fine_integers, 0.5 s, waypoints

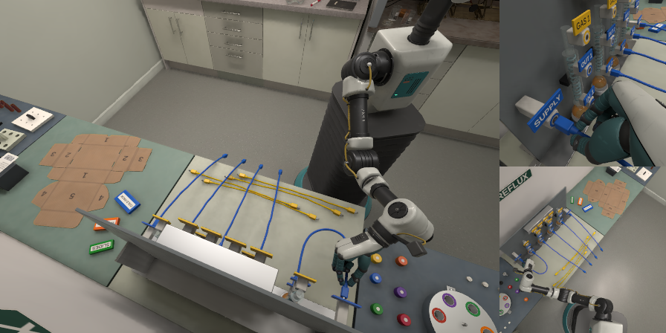R 656 -417 1012, 63 -20 -75, -30 -95 0, 0, tips 15 37 124, 16 57 126, 6 44 73, -10 41 65, -21 39 59. Base. Camera 714 -657 1679, -57 5 -82, 14 99 -4
65573,-41718,101249,28085,-4305,10653,0,1491,3694,12423,1613,5686,12558,616,4379,7290,-963,4072,6463,-2124,3898,5866,0,0,0

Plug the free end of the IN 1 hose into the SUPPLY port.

66895,-42038,101516,28055,-4293,10731,0,1570,4526,12167,1698,4783,12301,632,4393,6706,-956,4065,5924,-2041,3949,5458,-33,16,-3
